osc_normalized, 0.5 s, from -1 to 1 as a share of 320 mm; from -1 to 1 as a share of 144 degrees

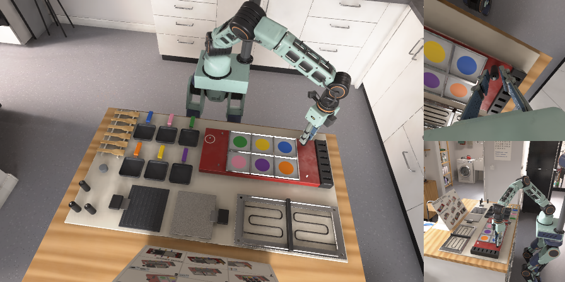R 395 419 88, 0 0 -100, -65 76 0, 29. Base. Camera 1036 79 892, -57 -5 -82, -13 99 4

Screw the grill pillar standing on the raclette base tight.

[0.000, -0.001, 0.002, -0.002, 0.003, 0.071, 0.82, 0.000, 0.000, 0.000]
